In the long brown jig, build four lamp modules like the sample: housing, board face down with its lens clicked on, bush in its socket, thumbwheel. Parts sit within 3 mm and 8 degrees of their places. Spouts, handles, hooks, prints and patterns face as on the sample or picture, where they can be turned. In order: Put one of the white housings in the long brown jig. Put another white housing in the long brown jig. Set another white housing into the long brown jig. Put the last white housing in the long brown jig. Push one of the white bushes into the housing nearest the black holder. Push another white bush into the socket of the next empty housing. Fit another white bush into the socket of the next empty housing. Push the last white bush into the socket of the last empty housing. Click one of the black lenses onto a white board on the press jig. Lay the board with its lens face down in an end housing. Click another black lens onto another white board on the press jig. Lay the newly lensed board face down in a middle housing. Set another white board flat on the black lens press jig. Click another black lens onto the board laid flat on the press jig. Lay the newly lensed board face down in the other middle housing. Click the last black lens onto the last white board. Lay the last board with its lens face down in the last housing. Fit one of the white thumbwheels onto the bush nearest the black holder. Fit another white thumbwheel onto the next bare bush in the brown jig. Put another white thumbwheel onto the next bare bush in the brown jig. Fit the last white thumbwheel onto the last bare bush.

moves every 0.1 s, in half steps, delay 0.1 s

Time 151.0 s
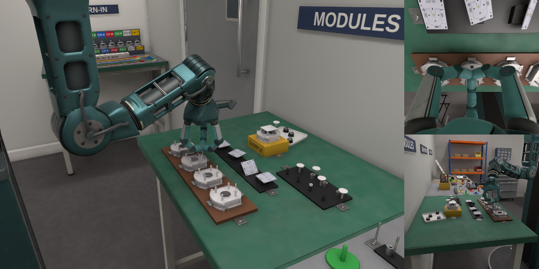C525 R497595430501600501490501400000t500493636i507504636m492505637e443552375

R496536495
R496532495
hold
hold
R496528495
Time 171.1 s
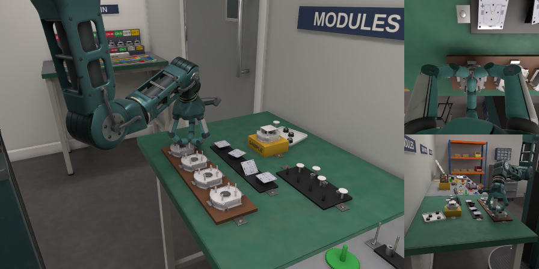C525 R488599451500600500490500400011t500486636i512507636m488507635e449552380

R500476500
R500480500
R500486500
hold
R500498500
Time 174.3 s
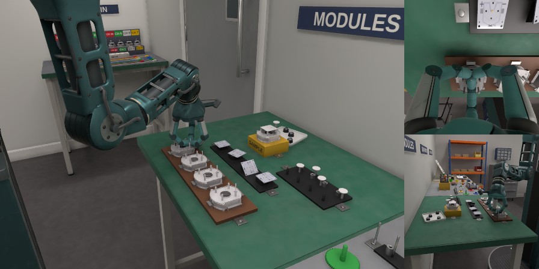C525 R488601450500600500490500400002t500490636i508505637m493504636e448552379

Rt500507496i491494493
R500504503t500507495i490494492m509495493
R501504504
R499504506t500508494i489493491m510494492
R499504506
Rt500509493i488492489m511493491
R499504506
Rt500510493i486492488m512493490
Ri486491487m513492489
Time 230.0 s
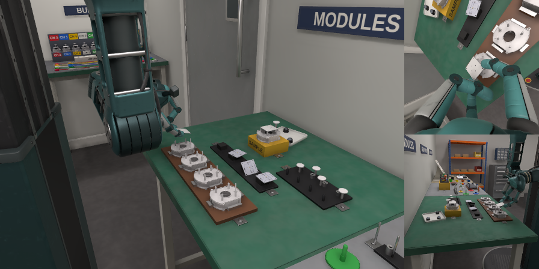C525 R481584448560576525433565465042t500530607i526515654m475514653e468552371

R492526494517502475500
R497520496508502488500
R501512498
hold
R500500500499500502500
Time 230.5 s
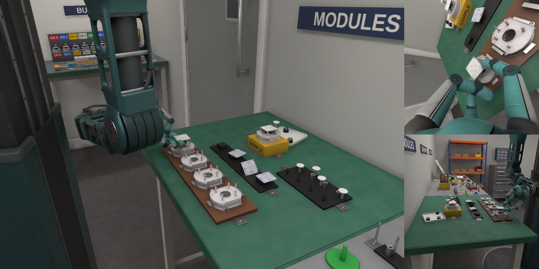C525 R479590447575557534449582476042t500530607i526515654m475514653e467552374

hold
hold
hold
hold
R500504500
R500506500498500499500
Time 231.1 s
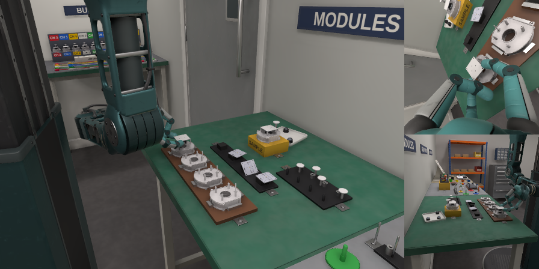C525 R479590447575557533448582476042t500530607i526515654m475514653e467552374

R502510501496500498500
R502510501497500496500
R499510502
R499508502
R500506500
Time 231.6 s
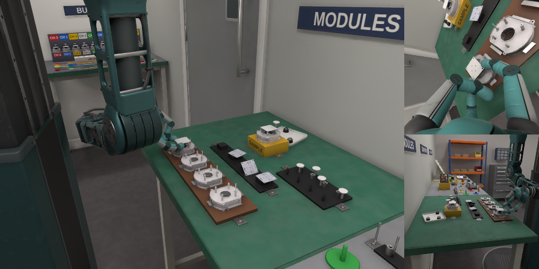C525 R479592447576556532450583475042t500530607i526515654m475514653e466552375

R501504498
hold
R500502500m503498499
Rm503498499
hold
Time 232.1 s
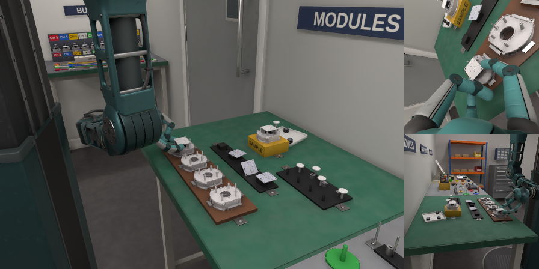C525 R480593447576556532450583475041t500530607i526515654m477513653e466552376

Ri502501500m498501500
hold
hold
Ri502501500m498501500
Ri502501499
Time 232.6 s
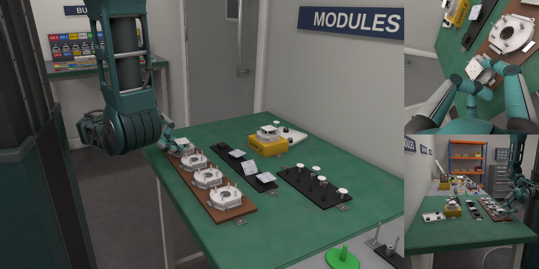C525 R479593447576556532450582475043t500530607i527516654m475514653e466552376

Rm498501499
Ri502501500
Ri502501500m498501500
Ri502501500m497502500
hold
Ri502501500m497502500
Rm497502500
hold
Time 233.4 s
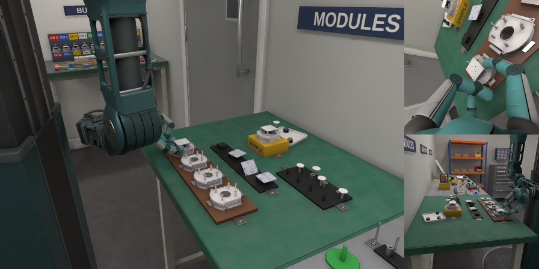C525 R479593447576556532450582475049t500530607i531518653m471517652e466552376

R500498500
R500488500
R501476498
R501472498
R500474500
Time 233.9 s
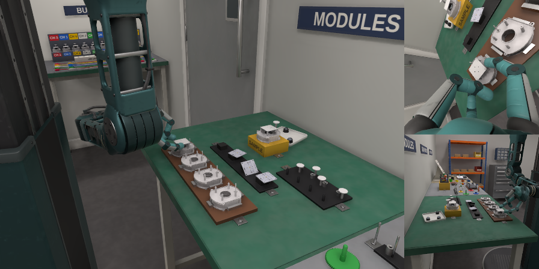C525 R480590447576557532449582475052t500530607i532518653m468518652e466552375

R500484500
R500494500
hold
hold
R504494502505504504500t500487521i497498500m502499500
R509486504514512509500t500451546i492495500m507496500
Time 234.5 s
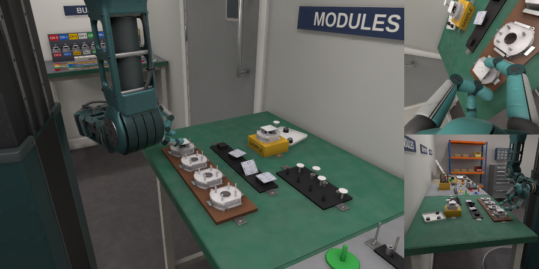C525 R480587447576557532449582474052t500530607i532518653m468518652e467552374

R520480509529524518500i489493500m510494500
R530478512543536530500i488493500m510494500
R537476515553544537500i494497500m510494500
R541478515561548540500i495497499m505497500
R543480516563548544500t500500499i498499499m501500500
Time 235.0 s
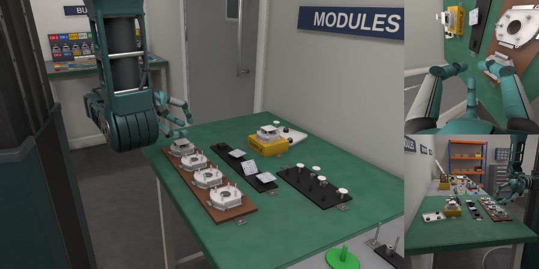C525 R484583449572561532434575506027t500482652i520512653m478513653e464552376

R546482515565544544500t500500499i497499500m502499500
R546488515565544544500t500499500
R544492514564544542500t500500501i499499500
R543494516564548542500
R541496515563550539500
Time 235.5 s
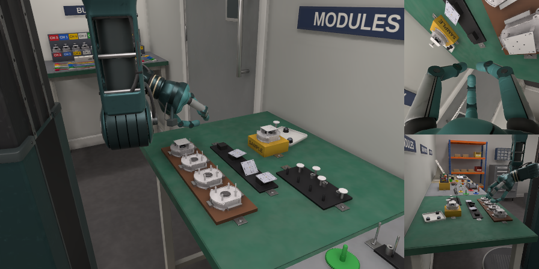C525 R496579453561567542429522567022t500481652i517510653m483510653e463552377

R541498515562552538500
R540498515560554537500
R539498516558558537500
R539498516555562537500
R539498516553564538500
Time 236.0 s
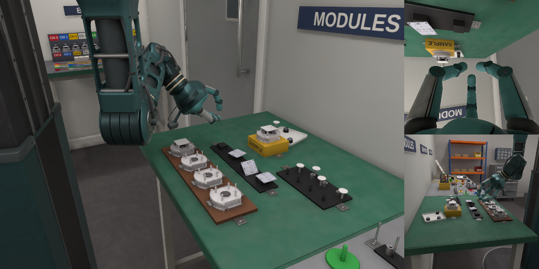C525 R508578458561561551477452585021t500481653i516509653m484509653e463552381

R539498516551564538500
R536498517548566539500
R536498517543568540500
R539498516539570543500
R541498517537570544500
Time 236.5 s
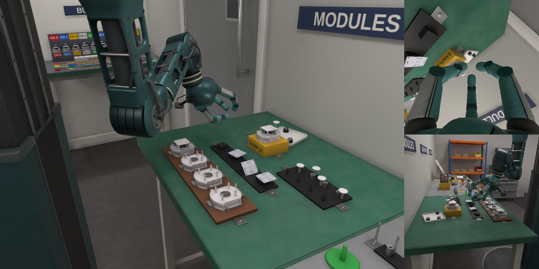C525 R517577462567562541537424554021t500481653i516509653m484509653e466551390

R541498517529570545500
R542498520523572549500
R544498519518572551500
R546498520513572553500
R547500518512572548500
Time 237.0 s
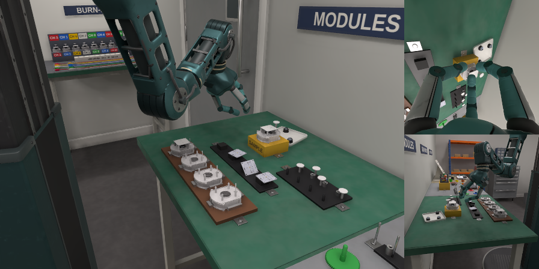C525 R529578466554582516584447487021t500481653i516509653m484509653e479547404

R547500518513576542500
R545504517517580535500
R545506517518584527500
R546516515518586522500
R547528518516586521500
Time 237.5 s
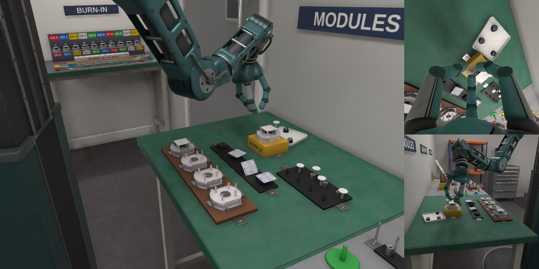C525 R540579471525597500564483425021t500481653i516509653m484509653e494539412

R547538518513586519500
R547546518509586518500
R547550518508582515500
R545550517507576514500
R534540512506556510500
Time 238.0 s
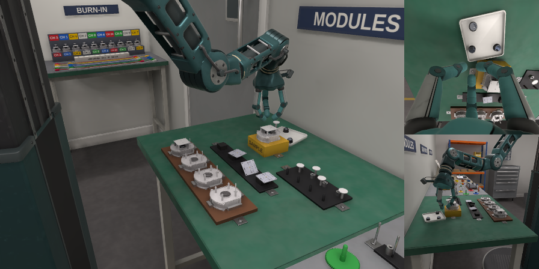C525 R552589476505600498494498400021t500481653i516509653m484509653e500535414

R523528507505532504500
R510516503500514500500
hold
R498502499501500498500
hold
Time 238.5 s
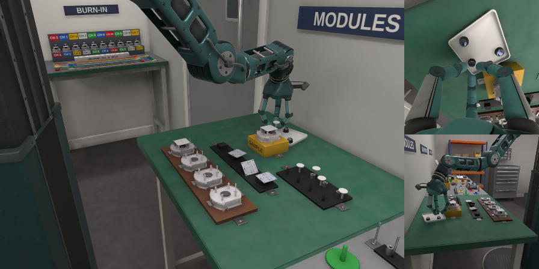C525 R557595478499600500465499406021t500481653i516509653m484509653e503532417

hold
hold
hold
R500504500
R501510498
R502518496
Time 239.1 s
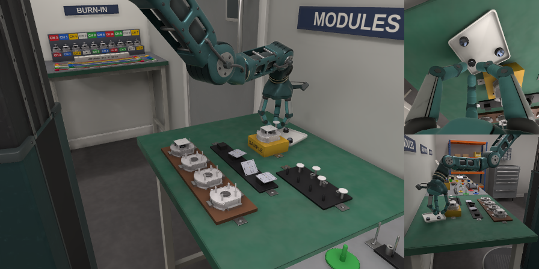C525 R557596478500600500465500406021t500481653i516509653m484509653e503532416

R504522495
R504522497
R501520498
R500514500
R500508500
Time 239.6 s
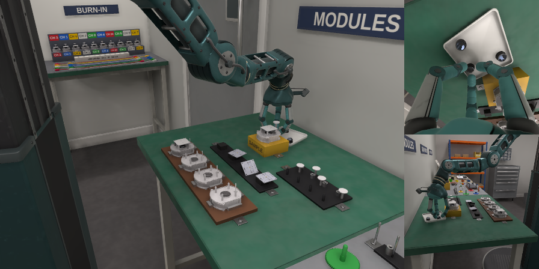C525 R558601477500600500465500406021t500481653i516509653m484509653e504532417

hold
R500502500
hold
hold
R499500502t500503500i497499500m503498500
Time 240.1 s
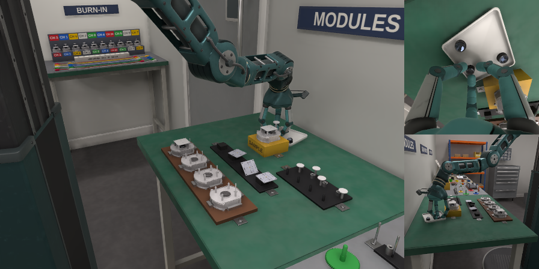C525 R558602477500600500465500406021t500481653i516509653m484509653e504531417

Rt500506500i496497500m505497500
R497498501
Rt500506500i495497500m505497500
Rt500503498i496498498m504498498
R500502500t500506496i492495495m509495495
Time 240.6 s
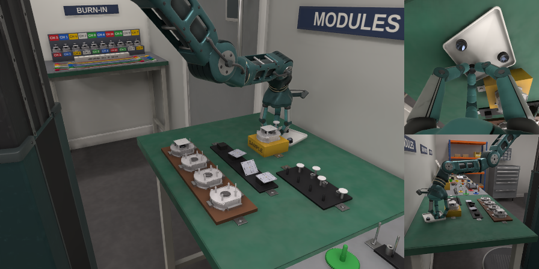C525 R558602477500600500465500406014t500486654i514508654m487508654e504531417

Rt500509494i488493492m512493492
hold
Ri489494494
R500498500t500508496
R500490500
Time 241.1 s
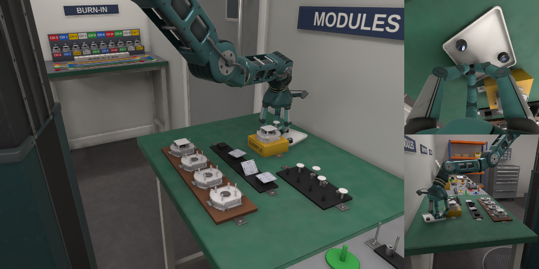C525 R558602477500600500465500406012t500486652i513507652m488507652e504531417

R498478499
R493456492498496499500
R485438484500490500500
R473422469500480500500
R459416456499470502500
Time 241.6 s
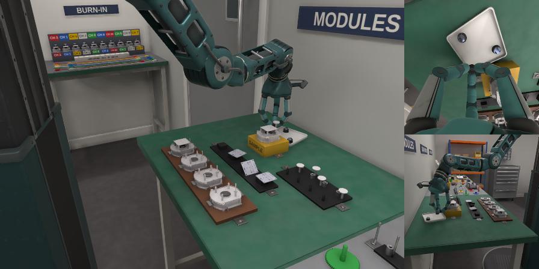C525 R556592475500600500470500405012t500486652i513507652m488507652e502534415

R447426444499458502500
R439444433499448502500
R430474424499440502500
R424500417497436501500
R424528417497436501500
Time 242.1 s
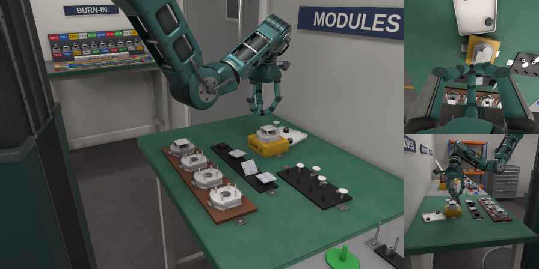C525 R540577458501600500514500401012t500486652i513507652m488507652e494542404

R430548424499440502500
R438562435498446504500
R449566445498454504500
R464552460499470502500
R480534477499484502500
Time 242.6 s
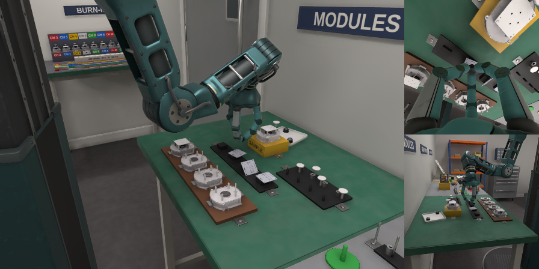C525 R524591441500600500558500419012t500486652i513507652m488507652e482549392

R491516491500492500500
hold
hold
hold
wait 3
R500504500t500514493i482490489m518490489
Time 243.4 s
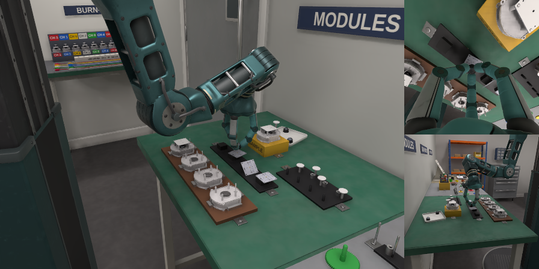C525 R522594439500600500562500422012t500486652i513507652m488507652e479550390

R500508500t500521488i474485481m527485480
R501514498t500522487i473484479m528484479
R501518498
R500520500
R500518500
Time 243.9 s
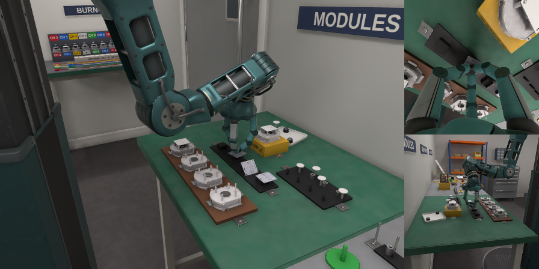C525 R522596439500600500562500422010t500487652i512507652m488507652e478550389

R500516500
R498516499
R498518499
R498520499
hold
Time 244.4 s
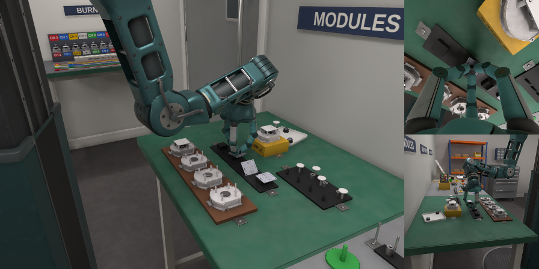C525 R522598439501600501562500422010t500487651i512507651m488507651e478550389

hold
R500516500
R500510500
R498502499
R498494499
R500490500
R500488500
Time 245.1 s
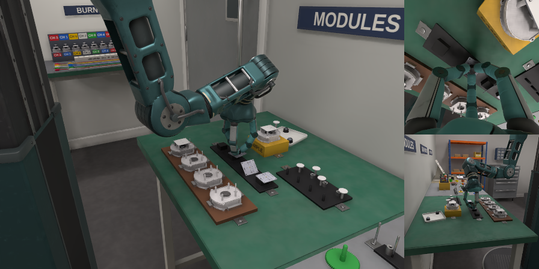C525 R522598439500600500562500422010t500487652i512507651m488507652e478550389

hold
R500496500
hold
hold
hold
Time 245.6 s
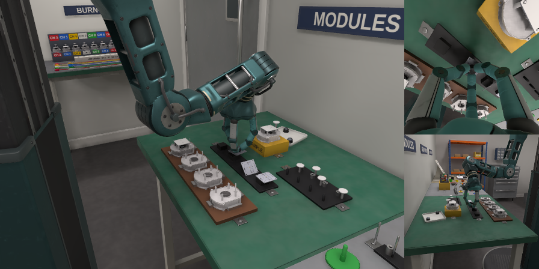C525 R522596439500600500562500422010t500487652i512507651m488507652e478550390

hold
hold
R496494503500502500500
R492486512499504502500
R479480530499512502500
R468482549500518500500
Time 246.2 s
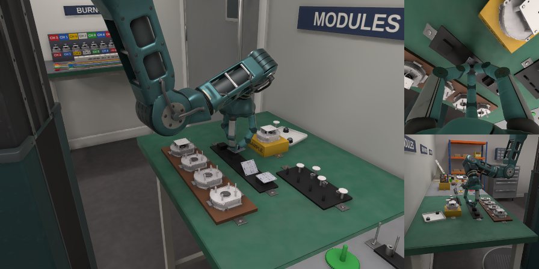C525 R521594441500600500561500420010t500487652i512507651m488507652e478550390

R460498561500522500500
R460514561500524500500
R471524542500518500500
R486524520
R497518507503502499500
